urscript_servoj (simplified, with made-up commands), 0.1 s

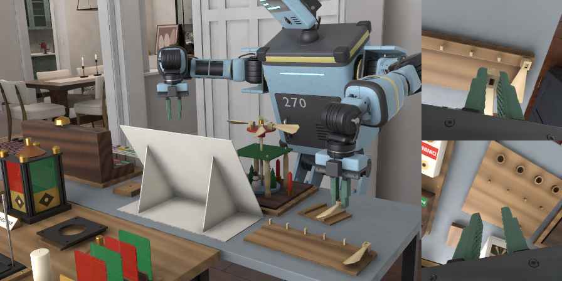R joints 114 80 -78 120 96 -101 3, 390 -400 232, 0 0 -100, -61 79 0, 26. L joints 122 35 -119 58 110 -76 16, 626 354 124, -3 0 -100, 5 100 0, 14. Torso joints 438. Base. Camera 1658 789 551, -76 -61 -24, -62 78 -4
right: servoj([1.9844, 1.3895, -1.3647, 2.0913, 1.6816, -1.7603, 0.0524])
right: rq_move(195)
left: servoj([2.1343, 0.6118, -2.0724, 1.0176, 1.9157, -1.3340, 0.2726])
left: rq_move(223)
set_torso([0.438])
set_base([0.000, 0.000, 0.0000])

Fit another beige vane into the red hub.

right: servoj([1.9852, 1.3895, -1.3639, 2.0915, 1.6820, -1.7611, 0.0527])
left: servoj([2.2647, 0.6298, -2.0890, 1.1973, 1.9327, -1.3805, 0.3517])
left: rq_move(255)
set_base([0.000, 0.000, 0.0001])
